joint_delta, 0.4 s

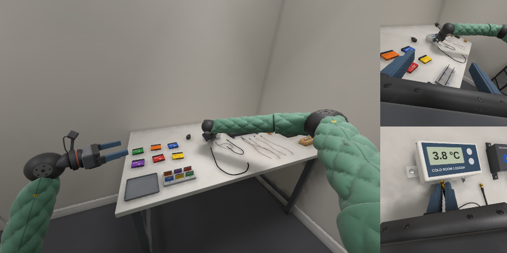R joints 100 48 -113 95 -128 72 46, 940 -380 38, 54 -38 -75, 7 -87 49, 7. L joints 22 25 0 133 -99 67 -9, 644 151 227, 44 -90 -8, -88 -44 14, 110. Torso joints 529. Camera 151 -22 522, 89 -21 -41, -23 -97 0

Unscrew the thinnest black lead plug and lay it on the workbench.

R517418398496347668491493 L499500501501500500500500
